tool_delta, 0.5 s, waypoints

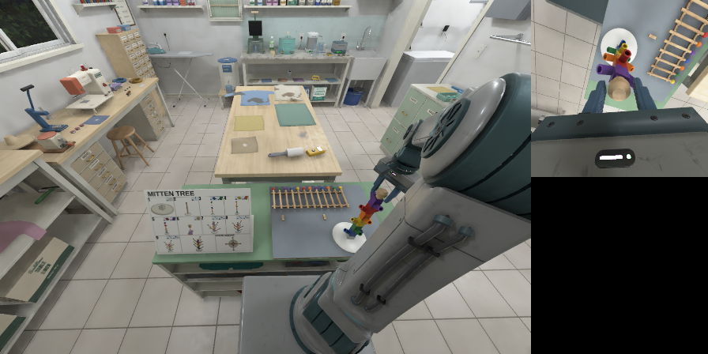R 390 467 372, 0 100 1, -45 -1 89, 42. Base. Camera 1604, 0 72 69, 100 0 0

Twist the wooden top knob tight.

R500500500500501379500 B500500500
